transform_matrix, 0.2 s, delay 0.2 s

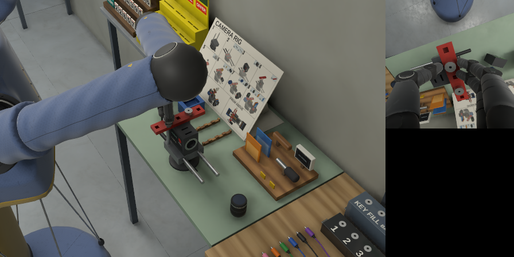R 554 3 211, 0 0 -100, 2 100 0, 31, tips 0 -28 176, 15 26 178, -15 26 178. Base. Camera 406 -1204 1342, 14 70 -70, 98 -20 -1
matrix: -1.000 0.017 -0.002 0.554 0.017 1.000 -0.005 0.003 0.002 -0.005 -1.000 0.211; gripper: 0.031; thumb: 0.000 -0.028 0.176; index: 0.015 0.026 0.178; middle: -0.015 0.026 0.178
base: 0.000 0.000 0.000

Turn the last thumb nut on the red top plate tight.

matrix: -0.710 -0.704 -0.001 0.557 -0.704 0.710 -0.003 0.004 0.003 -0.001 -1.000 0.211; gripper: 0.032; thumb: 0.000 -0.029 0.176; index: 0.015 0.025 0.178
